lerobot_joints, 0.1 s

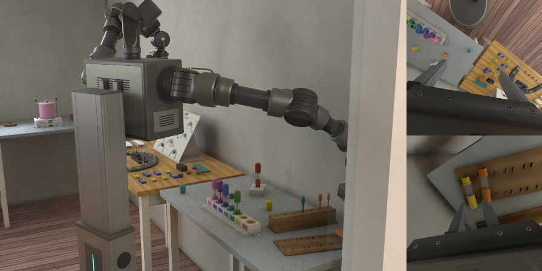R joints 76 61 -120 48 -48 27 32, 455 -683 91, 7 10 -99, -82 57 0, 33. L joints 137 28 -93 138 -69 41 -154, 330 159 501, 0 0 -100, 0 100 0, 110. Torso joints 923. Base. Camera -1040 -1374 734, 71 67 -21, 68 -73 -2
{"right_j1.pos": 75.7, "right_j2.pos": 61.5, "right_j3.pos": -120.2, "right_j4.pos": 47.8, "right_j5.pos": -47.7, "right_j6.pos": 27.4, "right_j7.pos": 31.8, "right_grip.pos": 30, "left_j1.pos": 136.5, "left_j2.pos": 28.0, "left_j3.pos": -93.3, "left_j4.pos": 137.6, "left_j5.pos": -69.1, "left_j6.pos": 40.8, "left_j7.pos": -153.8, "left_grip.pos": 100, "t1.pos": 923.2, "forward.pos": 0.0, "left.pos": 0.0, "turn_left.pos": 0.0}

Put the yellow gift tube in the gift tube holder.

{"right_j1.pos": 68.3, "right_j2.pos": 56.2, "right_j3.pos": -121.0, "right_j4.pos": 35.8, "right_j5.pos": -42.5, "right_j6.pos": 34.5, "right_j7.pos": 31.2, "right_grip.pos": 30, "left_j1.pos": 136.6, "left_j2.pos": 28.2, "left_j3.pos": -93.3, "left_j4.pos": 137.8, "left_j5.pos": -69.1, "left_j6.pos": 40.8, "left_j7.pos": -153.7, "left_grip.pos": 100, "t1.pos": 923.4, "forward.pos": 0.0, "left.pos": 0.0, "turn_left.pos": 0.0}
